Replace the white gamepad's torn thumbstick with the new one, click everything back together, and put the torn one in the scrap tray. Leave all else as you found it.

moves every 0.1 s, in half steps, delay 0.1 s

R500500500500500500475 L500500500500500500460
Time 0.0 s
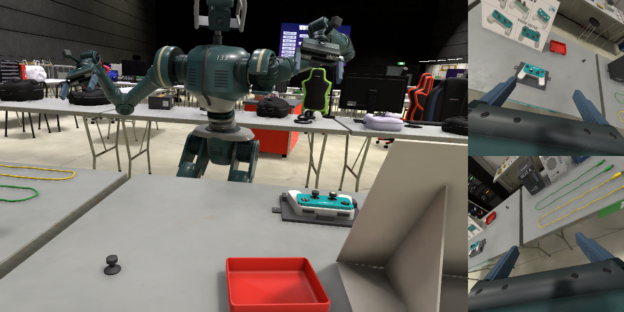C515 R361524530508558419406532514110e372543627 L562497466486566426401485505110e610470569

R515506485503494503500 L481510494503508499460
R539514458505482509500 L451528483504518500460
R560520441508472512500 L428542476505526498460
R570524436509470515500 L414548477506532496460
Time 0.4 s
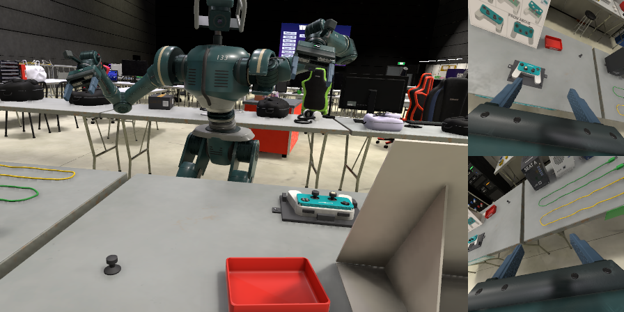C515 R368527522515562423404527503085e367538624 L552503463478568430402486517079e611473560

R576524439511468515500 L409550485508534497460
R579524442511466515500e466462436 L408550491508536497460
R579524447509468515500e484490419 L408552498507536499460
R581526452509468515500e498510408 L409552505507534499460
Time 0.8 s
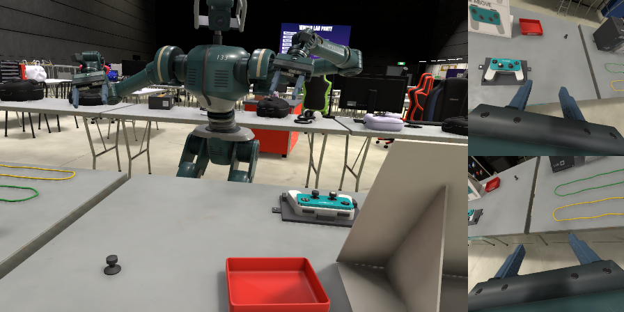C515 R385532509524570433403516482085e360530610 L532514461463573443410486541043e610488539

R584526455512466514500 L408552513508534497460
R587524459511466515500 L408550517508534497466
R587524463509468515500 L409550524508534497500
R589524468509468515500 L411552532507534499500
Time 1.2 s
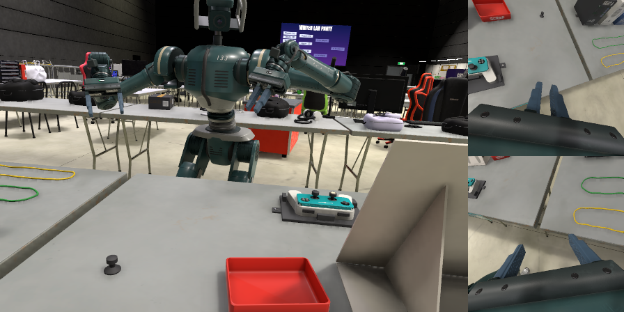C515 R404538500531579447409508459085e363534588 L512526465452577458423485562007e600510521

R590524473509468515500 L412550539507532499500
R593524476511468515500 L415550542508532497500
R595524482511468515500 L417548547508530497500
R596524484509468515500 L420548551507530499500
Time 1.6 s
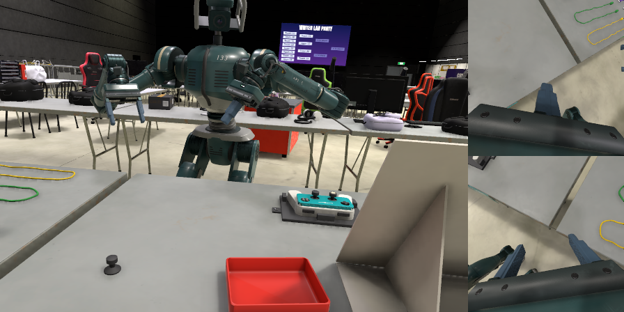C515 R424544494532586461421502439085e371535569 L493537475445580476440483578000e588522512

R599526488509468515500e558502425 L421546553507530499500
R601526493512468514500e566500426 L424546557507528499500
R593522496510470513500e562496435 L432540554505524498500
R581518499508474512500 L442534549505520498500
